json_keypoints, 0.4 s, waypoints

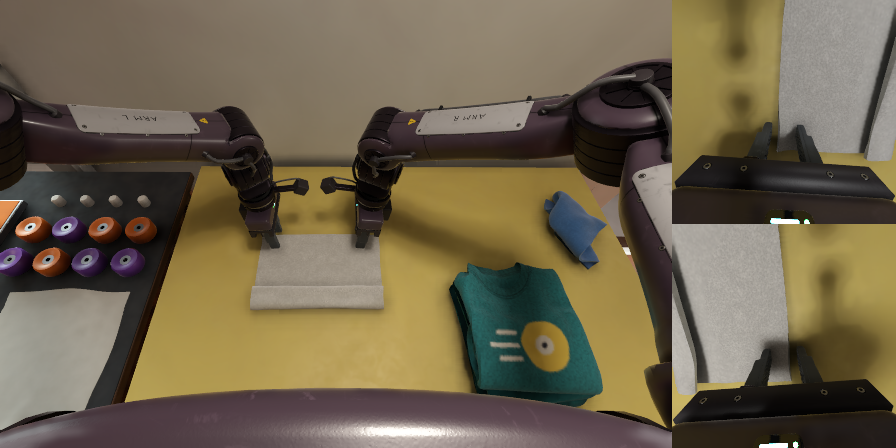R 511 -55 795, -7 11 -99, 100 -1 -7, 36. L 509 137 796, -7 -10 -99, -100 1 7, 34. Base. Head 0 56. Camera 128 0 1416, 55 0 -83, 0 -100 0
{"right": {"points": [519.6, -68.0, 913.9, 483.2, -54.9, 796.9, 539.0, -55.4, 792.9]}, "left": {"points": [516.9, 149.2, 915.1, 482.2, 137.3, 797.7, 535.6, 136.9, 794.2]}, "base": [0.0, 0.0, 0.000], "head": [0.000, 0.979]}

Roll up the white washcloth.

{"right": {"points": [514.9, -67.4, 912.0, 484.0, -54.4, 794.4, 530.7, -54.9, 791.4]}, "left": {"points": [513.7, 149.4, 913.6, 483.1, 137.5, 795.9, 528.3, 137.1, 792.9]}, "base": [-0.1, 0.0, 0.000]}
